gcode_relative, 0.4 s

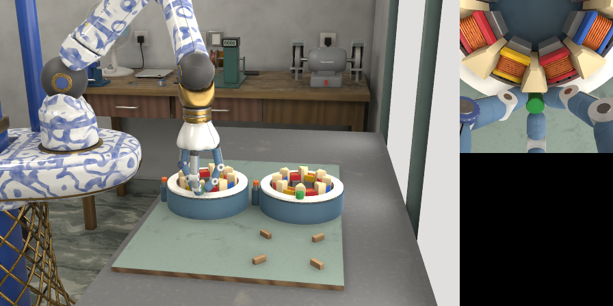R 391 -237 87, 1 0 -100, 75 -66 0, 17, tips 0 -17 147, 14 8 147, -14 8 147. Base. Camera 421 -1359 528, 3 95 -31, 100 -4 -1

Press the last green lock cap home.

G91 G1 X0.1 Y0.0 Z2.7 A0.0 B0.0 C0.0 S21.3
M100 (index) 1.4 0.8 0.0
M100 (middle) -1.4 0.9 0.0
